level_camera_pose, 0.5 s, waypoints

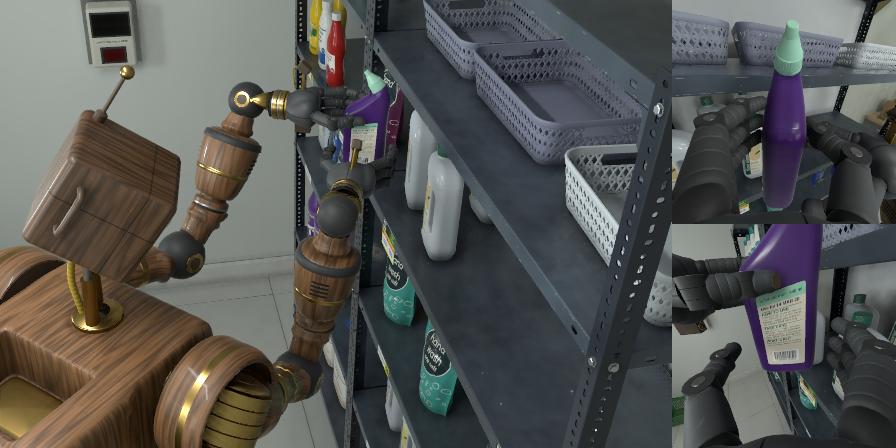R 74 819 1490, 19 1 98, 98 3 -19, 103, tips 0 -61 145, 23 61 147, 0 60 147, -23 61 147. L 70 749 1530, 98 0 -21, -21 0 -98, 41, tips 0 30 144, 23 -27 146, 0 -29 147, -23 -29 146. Camera 1094, 2 55 83, 100 -3 0
R519705622519501598598503481103t500500500i500500500m500500500r500500500 L518687632598500479479500402041t500500500i500500500m500500500r500500500

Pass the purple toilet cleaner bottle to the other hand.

R520705629519501598598504481094t500503500i500494500m500494500r500493500 L518687632598500479479500402026t500480494i500512497m500511497r500512497
